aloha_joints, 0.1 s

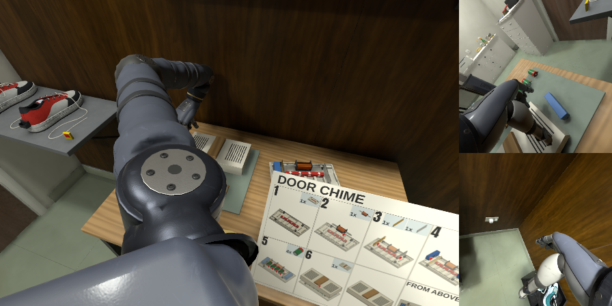R joints 93 38 -57 85 -117 97 -143, 631 -227 1202, 0 0 -100, 100 0 0, 96, tips 15 -12 123, 21 106 124, 4 106 125, -13 107 122, -28 104 102. L joints 79 95 -110 55 98 -101 161, 151 737 874, 0 -1 -100, 91 41 0, 70, tips 15 12 123, 15 -104 124, 7 -43 74, -10 -41 66, -21 -39 59. Torso joints 695. Head 69 45. Camera 79 76 1409, 25 66 -71, 93 -36 0
[1.381, 1.652, -1.924, 0.959, 1.711, -1.760, 2.815, 0.73, 0.015, 0.012, 0.123, 0.015, -0.104, 0.124, 0.007, -0.043, 0.074, -0.010, -0.041, 0.066, -0.021, -0.039, 0.059, 1.621, 0.666, -0.996, 1.484, -2.045, 1.691, -2.488, 1.00, 0.015, -0.012, 0.123, 0.021, 0.106, 0.124, 0.004, 0.106, 0.125, -0.013, 0.107, 0.122, -0.028, 0.104, 0.102, 0.695, 1.203, 0.786]

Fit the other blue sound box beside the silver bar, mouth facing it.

[1.302, 1.567, -2.025, 0.708, 1.920, -1.736, 2.778, 0.73, 0.015, 0.012, 0.123, 0.015, -0.105, 0.124, 0.007, -0.043, 0.074, -0.010, -0.041, 0.065, -0.021, -0.039, 0.059, 1.620, 0.666, -0.996, 1.482, -2.045, 1.690, -2.489, 1.00, 0.015, -0.012, 0.123, 0.021, 0.106, 0.124, 0.004, 0.106, 0.125, -0.013, 0.107, 0.122, -0.028, 0.104, 0.102, 0.695, 1.201, 0.786]
